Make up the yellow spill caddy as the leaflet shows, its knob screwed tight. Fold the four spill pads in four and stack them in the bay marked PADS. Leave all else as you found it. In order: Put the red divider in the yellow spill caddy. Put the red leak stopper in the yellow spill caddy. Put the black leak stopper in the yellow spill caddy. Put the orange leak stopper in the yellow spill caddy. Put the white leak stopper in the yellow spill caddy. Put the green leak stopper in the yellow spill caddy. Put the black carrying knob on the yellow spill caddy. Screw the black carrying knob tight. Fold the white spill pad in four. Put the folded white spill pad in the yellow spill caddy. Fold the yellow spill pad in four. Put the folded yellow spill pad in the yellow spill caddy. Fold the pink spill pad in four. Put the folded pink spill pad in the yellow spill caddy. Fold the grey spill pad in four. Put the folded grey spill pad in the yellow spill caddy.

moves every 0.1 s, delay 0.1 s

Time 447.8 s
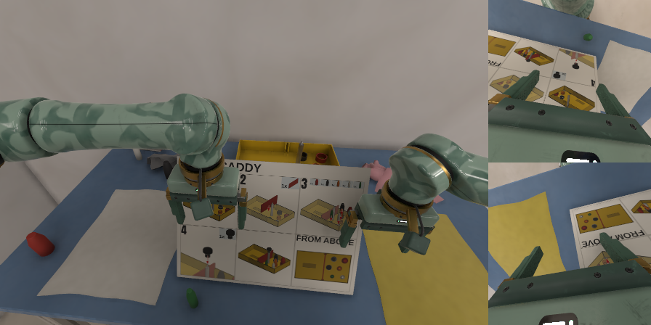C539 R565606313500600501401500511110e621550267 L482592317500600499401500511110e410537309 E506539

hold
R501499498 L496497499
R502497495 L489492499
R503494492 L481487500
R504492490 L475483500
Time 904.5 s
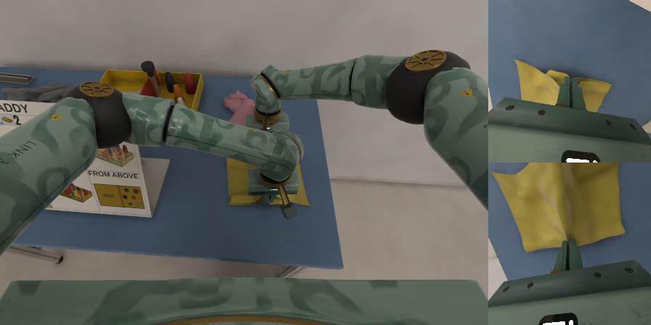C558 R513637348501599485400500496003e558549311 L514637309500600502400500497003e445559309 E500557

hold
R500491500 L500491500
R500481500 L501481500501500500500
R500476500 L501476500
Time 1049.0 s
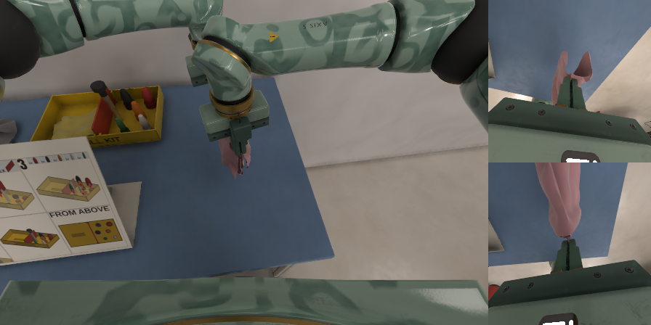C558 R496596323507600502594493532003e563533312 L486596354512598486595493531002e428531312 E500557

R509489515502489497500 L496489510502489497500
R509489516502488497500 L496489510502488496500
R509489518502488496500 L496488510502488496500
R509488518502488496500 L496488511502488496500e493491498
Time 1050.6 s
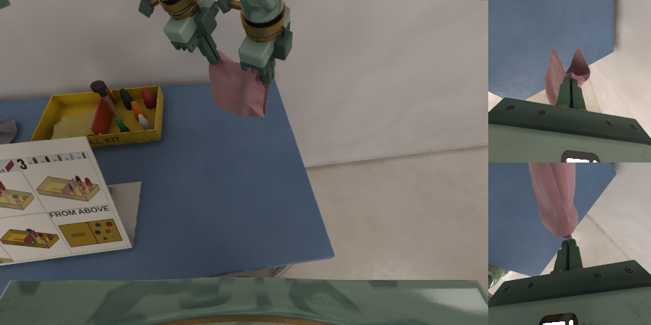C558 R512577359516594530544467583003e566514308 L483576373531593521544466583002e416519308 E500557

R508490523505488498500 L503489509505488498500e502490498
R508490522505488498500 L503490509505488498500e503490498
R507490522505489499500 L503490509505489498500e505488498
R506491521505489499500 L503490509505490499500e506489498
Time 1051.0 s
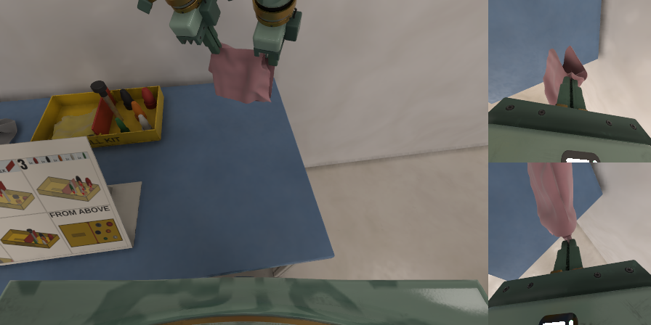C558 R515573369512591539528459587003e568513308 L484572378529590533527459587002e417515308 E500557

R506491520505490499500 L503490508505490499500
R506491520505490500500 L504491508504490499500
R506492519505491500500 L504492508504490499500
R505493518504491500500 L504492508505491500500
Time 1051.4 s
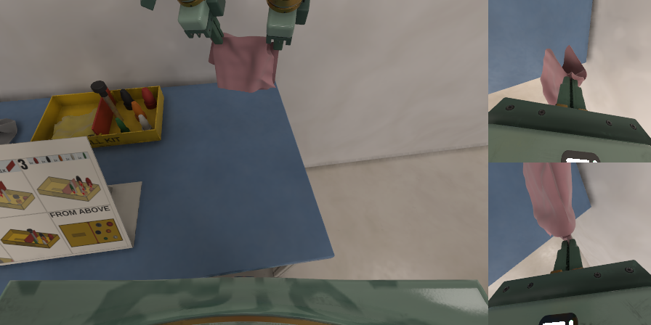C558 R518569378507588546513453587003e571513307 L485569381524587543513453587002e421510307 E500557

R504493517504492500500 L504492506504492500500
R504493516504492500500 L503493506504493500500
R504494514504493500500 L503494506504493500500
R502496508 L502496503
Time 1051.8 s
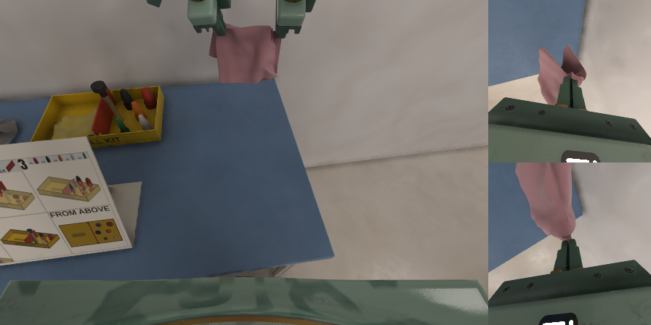C558 R520566385501586552503448586003e572515308 L487566385519584551503448585002e425507307 E500557

R501498502501499500500 L501498500
R499499499
hold
hold
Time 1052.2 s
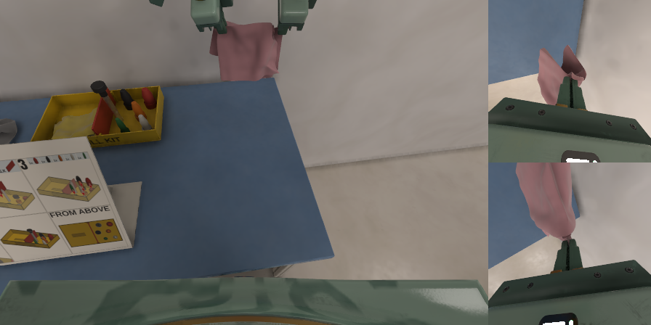C558 R521566387500585553501447585003e573515308 L487565385518583552501447585002e426507307 E500557

hold
hold
hold
hold
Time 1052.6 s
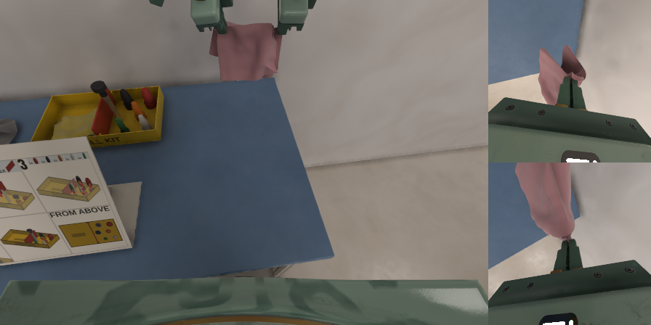C558 R521566387500585553501447585003e573515308 L487565385518583552501447585002e426507307 E500557

B500501500
B501506501
L500499499 B502513503
B503521506
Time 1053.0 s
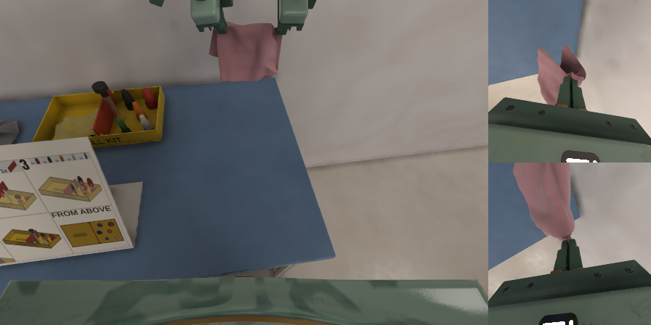C558 R520566387500585553501447585003e573515308 L487565385518583552501447585002e426507307 E500557

L497500499 B504529508
B505536509
B506543511
B507549512
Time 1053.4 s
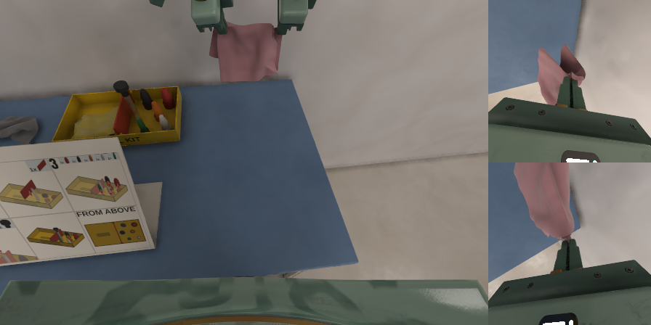C558 R520566387500585553501447585003e575515307 L487565385518583552501447585003e428507307 E500557

B507554514
B508558515
B509562516
B509564516
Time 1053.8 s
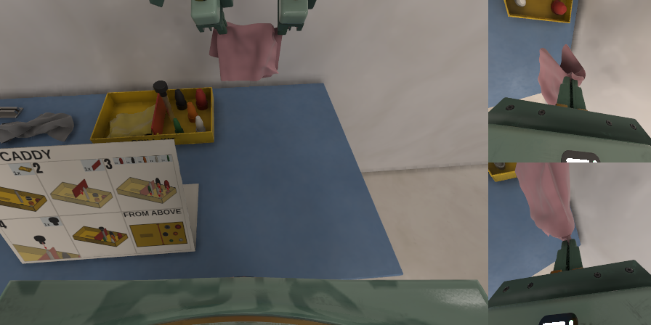C558 R520566387500585553501447585003e577515307 L487565385518583552501447585003e430507307 E500557

B508565517
B508566517
B509565516
B509563516
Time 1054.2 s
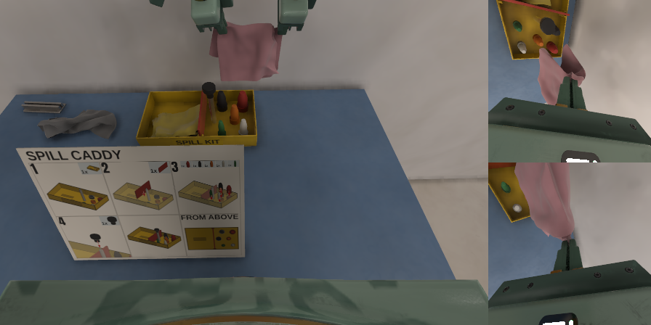C558 R521566387500585553501447585003e577515307 L487565385518583552501447585003e430507307 E500557

B508561516
B507557515
L501499499500499500500 B507552513
L501499499 B507547512
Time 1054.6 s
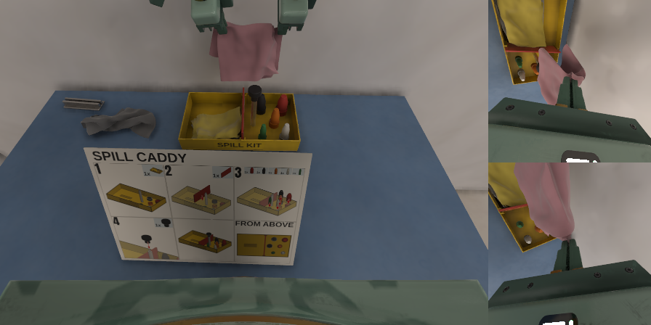C558 R521566387500585553501447585003e577515307 L487565385518583552501447585003e430507306 E500557

L502499499500500500500 B506541510
B505534508
B504527507
B502519505
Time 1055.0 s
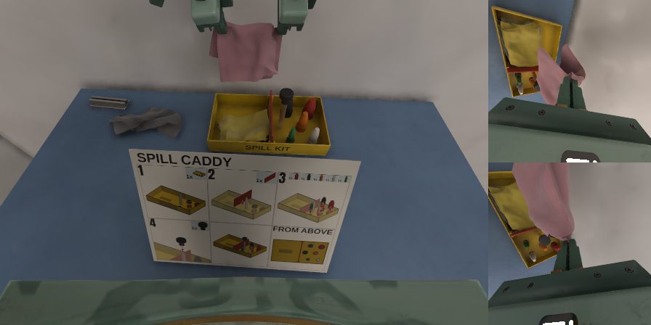C558 R521566387500585553501447585003e575515307 L487565385518583552500447585003e428507306 E500557

B501510503
hold
hold
hold
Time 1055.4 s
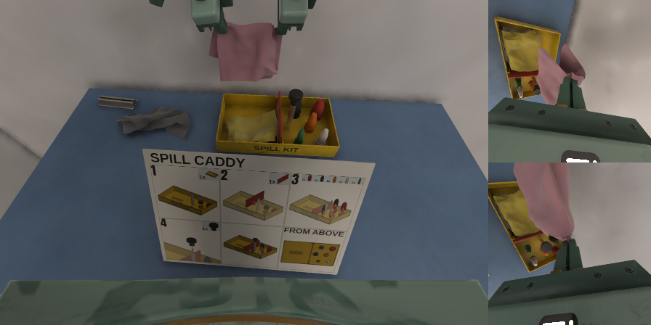C558 R521566387500585553501447585003e573515308 L487565385518583552500447585003e426507307 E500557

hold
hold
hold
hold
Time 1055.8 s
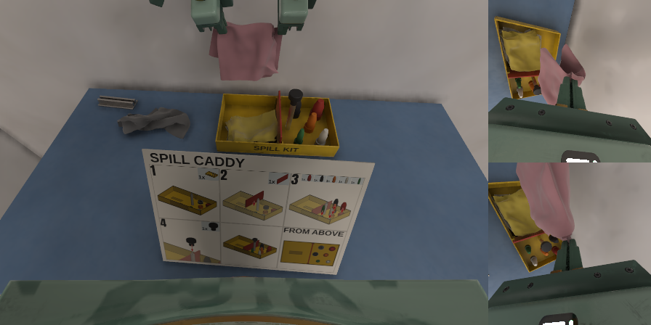C558 R521566387500585553501447585003e573515308 L487565385518583552500447585003e426507307 E500557

hold
hold
hold
hold
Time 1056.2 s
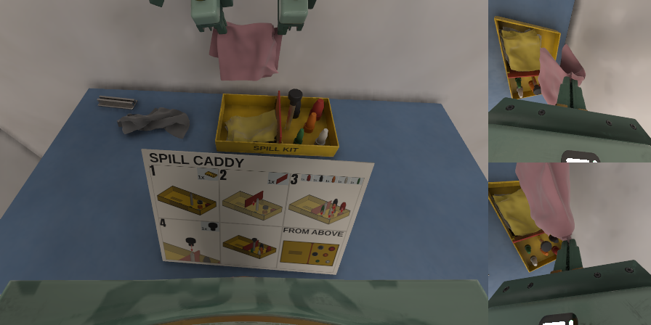C558 R521566387500585553501447585003e573515308 L487565385518583552500447585003e426507307 E500557

hold
hold
hold
hold
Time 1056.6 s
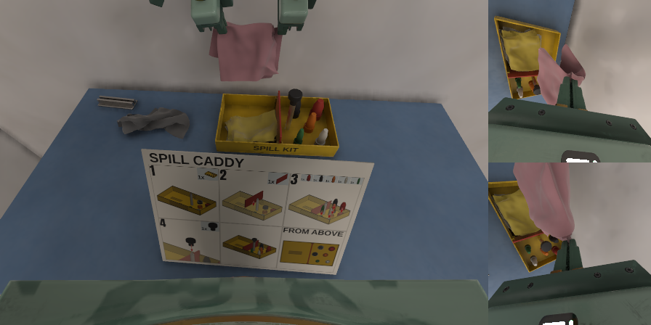C558 R521566387500585553501447585003e573515308 L487565385518583552500447585003e426507307 E500557

hold
hold
hold
hold
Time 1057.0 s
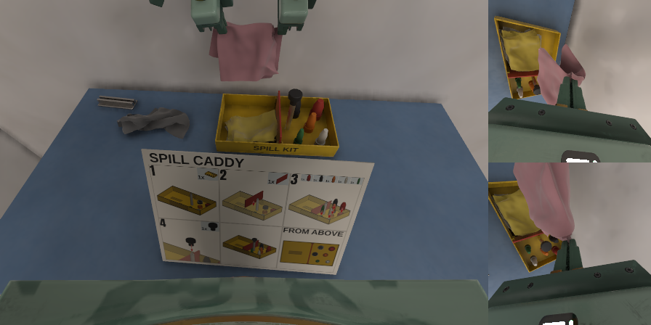C558 R521566387500585553501447585003e573515308 L487565385518583552500447585003e426507307 E500557

R501504502501501499500 L500504502501501499500
R501509504 L501509505501502498500
R501512505501502499500 L501512507501502498500
R502513506502502498500 L502513507502503498500
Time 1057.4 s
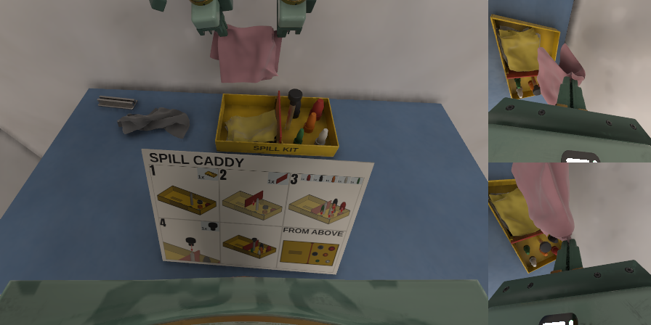C558 R521569388502584554501446584003e572516308 L488568387520583552501446584003e426508307 E500557

R502513506502502498500 L502514507502503498500
R502514506502503498500 L501515508502503497500
R502516507502503498500 L501516508502503497500
R502516508502502498500 L501516509503502497500
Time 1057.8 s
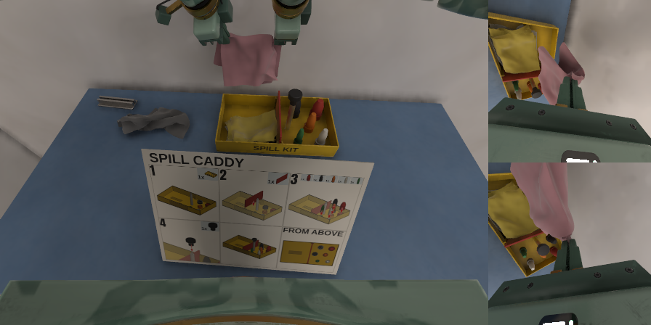C558 R522575391506583556503444583003e569520309 L488574390526580553503444583003e425515309 E500557

R502517507503502498500 L502517509503502498500
R502518507503502498500 L503518509502503498500
R503518508503502498500 L503519508502503498500
R502519508503502498500 L502519509503502498500
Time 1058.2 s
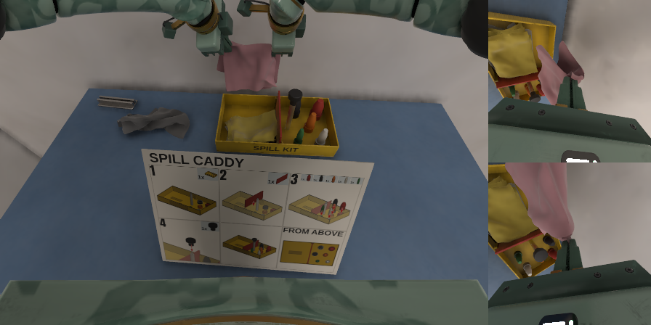C558 R523583395511581558504441581003e566524311 L490582395531578555504441581003e426522311 E500557

R502519508503502499500 L503519510504502498500
R503519509503502499500 L504519510504502498500e508517503
R504519509504502498500 L503520510504502499500e509517502
R503519509504502498500 L502520509504502499500e508518502
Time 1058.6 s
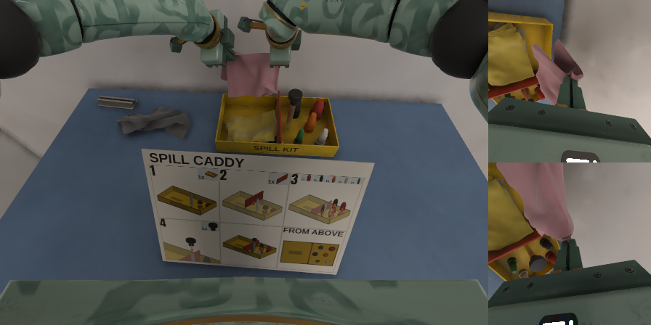C558 R524592399514578561505438578003e563531312 L491591399535574558505437578003e428530312 E500557

R502519507503501499500 L502520507
R501521504502501499500 L501520505502501499500
R501521502 L501520502
R500520498 L501520498
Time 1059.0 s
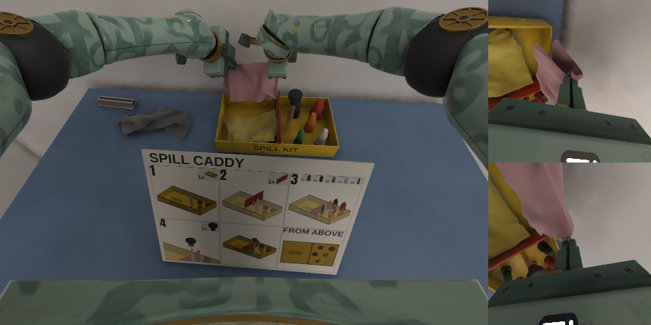C558 R525601402517575564506435576003e559538312 L492600402537572559506435575003e431539313 E500557

R500516493500500500500 L500517493499500500500
R500512489498501500500 L499512489498500499500
R500509484497501499500 L498508484497501499500
R498506481496501499500 L499506481496501499500
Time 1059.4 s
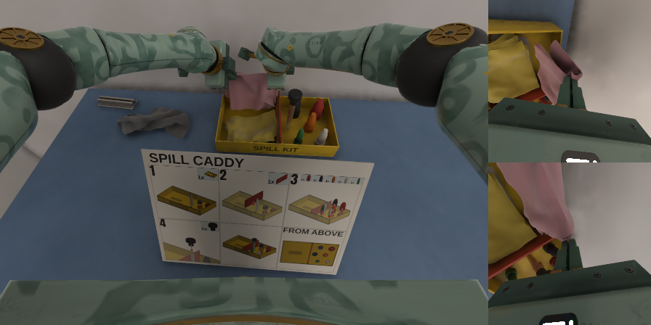C558 R525607399517576563506436576003e558542312 L492607400538572558506436576003e431543312 E500557

R499504481495501499500 L499504482495501499500
R500504482495501499500 L500504483495501499500e492492499
R499503484495501499500 L499503484495501500500e494492500
R499502486495500500500 L499502486496500500500
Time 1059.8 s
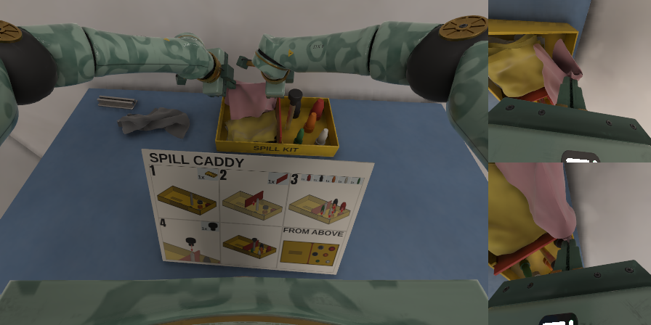C558 R524610391520580557506441581003e561540312 L491610391540576552506441581003e426540312 E500557

R499501491 L500500491
L500500496499500500500
hold
hold
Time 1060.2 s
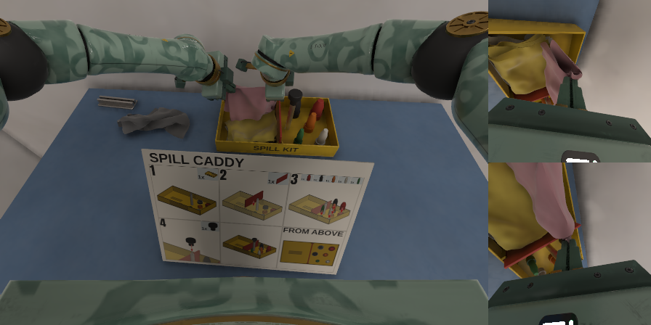C558 R524611388519582554506444583003e562539312 L491610389539577550506444582003e425538312 E500557

R500499500
hold
hold
L499499500
hold
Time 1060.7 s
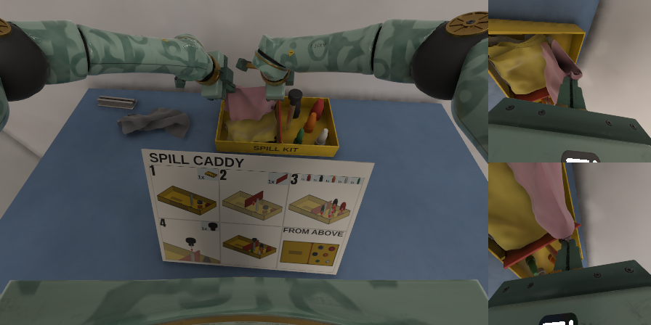C558 R524611388519582554506444583003e562539312 L491610389539577550506444583003e425538312 E500557

hold
hold
hold
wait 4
R500501494498500500500 L500501494498500500500
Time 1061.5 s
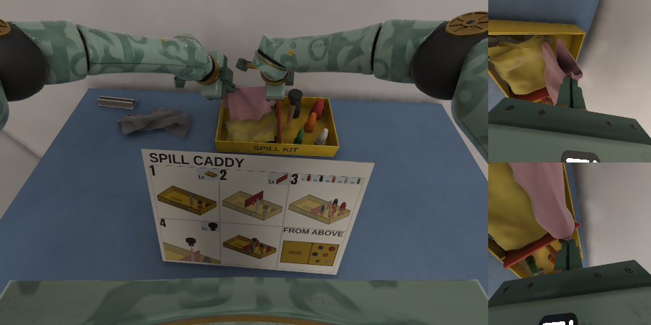C558 R524611388519582554506444583003e562539312 L491610389539577550506444583003e425538312 E500557

R499502488495500500500 L500502488495500500500
R499504485494500500500 L499503485494500500500
R499505484494500500500 L499505484494501501500
R499507483494500500500 L499507483494501501500
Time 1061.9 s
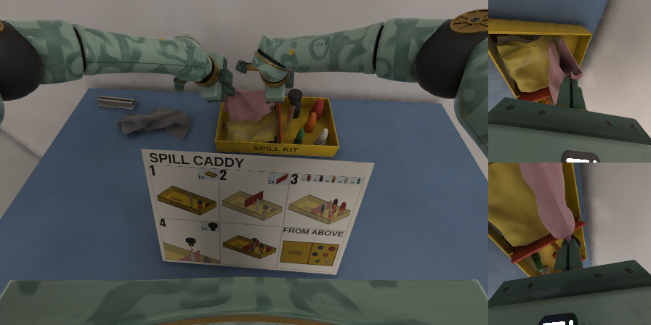C558 R524612384519585549506449586003e563538312 L491611385539580545506449586003e423538312 E500557

R499508484494500500500 L499509484494500500500
R499510484493500500500 L499511484494500500500
R499511484493500500500 L499514484493500500500
R498512485494500501500 L499515485493500500500
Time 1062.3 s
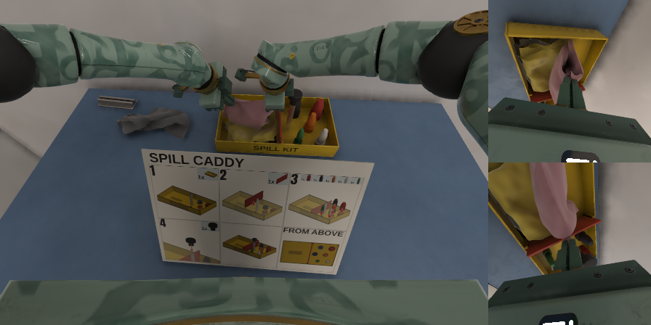C558 R523616377519589541506457590003e564538312 L490615378539584538507457590003e421539311 E500557

R499513486494501501500 L499515486494500501500
R499513488494500500500 L499515487494500501500
R499512489493500500500 L500515488494500500500
R499512489494500500500 L499514490494500500500
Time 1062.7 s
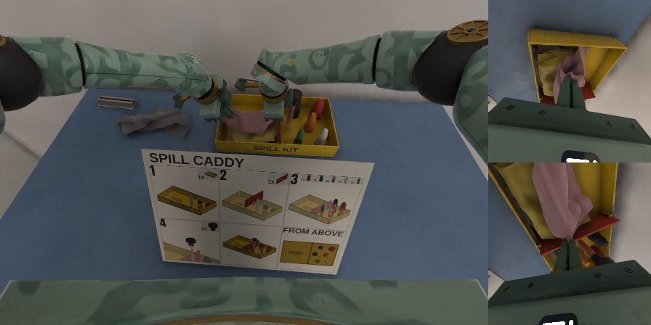C558 R522621372518593533507466594002e564541311 L489622372538588529507466594002e421542311 E500557

R499511491495500500500 L499514491494500501500
R500510492495500500500 L499513492495500501500
R500509494496500501500 L500511493496500500500
R500505497 L500506496e502502500
